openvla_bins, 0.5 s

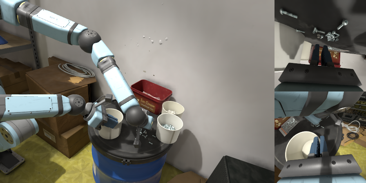R -100 129 715, 74 46 50, 23 52 -82, 5. L 39 150 816, 26 33 91, -91 -24 34, 10. Camera 1081, 10 -85 -51

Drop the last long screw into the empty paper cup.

128 128 128 128 128 128 17 130 140 132 128 128 128 28
